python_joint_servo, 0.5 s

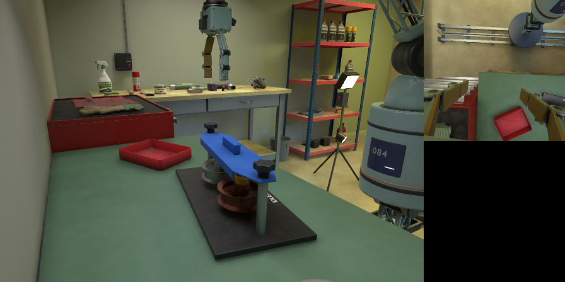R joints 36 27 106 0 46 -31, 601 -422 253, 0 0 -100, 9 100 0, 149. Torso joints 160. Camera 1119 573 314, -43 -86 -28, -89 45 0
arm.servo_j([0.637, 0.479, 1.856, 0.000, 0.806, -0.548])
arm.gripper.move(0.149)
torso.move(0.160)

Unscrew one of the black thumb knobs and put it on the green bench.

arm.servo_j([0.509, 0.477, 1.859, -0.006, 0.806, 0.238])
arm.gripper.move(0.066)
